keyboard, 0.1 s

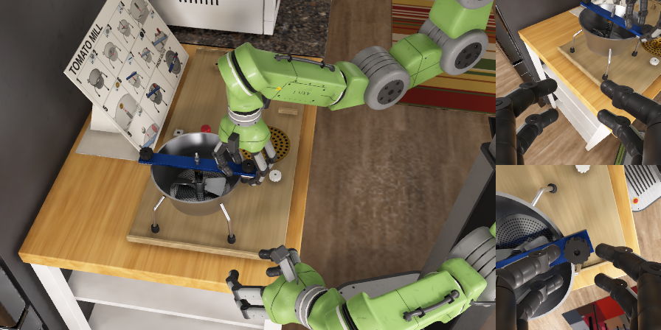R -4 827 701, 0 100 0, 88 0 -47, 36, tips 18 -26 147, 18 26 147, -18 26 147, -18 -26 146. L 13 781 438, -51 58 64, 78 0 62, 44, tips 18 30 146, 18 -30 146, -18 -30 146, -18 30 146. Base. Camera 1003, 0 76 65, 100 0 0

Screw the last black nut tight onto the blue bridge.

R> d4 q13
